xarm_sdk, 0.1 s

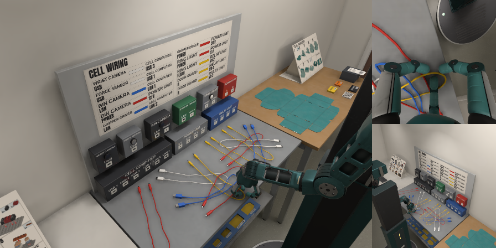R 49 -340 -2, 0 0 -100, 81 58 0, 22, tips 0 -19 136, 17 10 136, -17 10 136. Base. Camera 803 -62 976, -61 -51 -61, -64 77 1
arm.set_servo_cartesian([48.5, -339.6, -2.1, -180.0, 0.1, 125.7])
arm.set_gripper_position(127)
arm.move_thumb(0.0, -18.8, 136.5)
arm.move_index(17.0, 9.8, 136.4)
arm.move_middle(-16.9, 9.7, 136.4)
base.move(0.0, 0.0, 0.0)

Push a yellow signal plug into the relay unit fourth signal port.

arm.set_servo_cartesian([49.0, -339.1, -3.0, -180.0, 0.0, 125.8])
arm.set_gripper_position(73)
arm.move_thumb(0.0, -14.1, 136.6)
arm.move_index(13.3, 7.0, 136.5)
arm.move_middle(-13.1, 6.9, 136.5)
